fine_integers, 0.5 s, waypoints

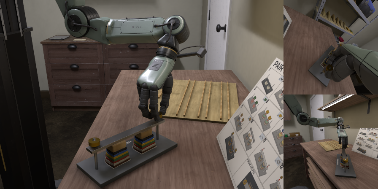R 565 -180 107, 0 0 -100, -40 -92 0, 24, tips 20 33 149, 31 76 150, 8 77 149, -14 51 67. Base. Camera 737 -924 452, -27 90 -35, 96 28 -2
56457,-18043,10688,-30737,6447,68,2440,2046,3306,14882,3140,7592,14991,775,7720,14943,-1384,5123,6725,0,0,0

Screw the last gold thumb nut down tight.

56307,-18013,10666,-30814,-5892,10,3797,1967,2737,14880,3042,8370,14991,775,8320,14943,-1379,4926,7709,-1,1,4
